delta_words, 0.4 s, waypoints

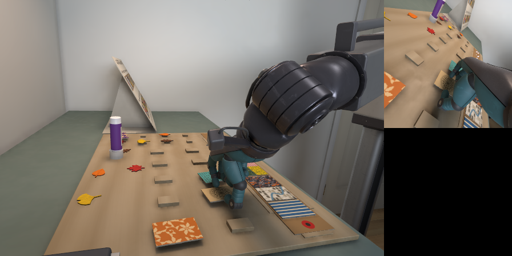R 68 227 371, 0 100 2, -31 -2 95, 17, tips 17 22 105, 17 74 105, 7 33 82, -8 30 73, -17 31 65. Base. Camera 1100, 1 26 97, 100 -5 0

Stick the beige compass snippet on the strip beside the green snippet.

R right 6 up 17 away 29 cw 1 close 15t500504499i501496499m500499496r500499495l501500497 B500500500
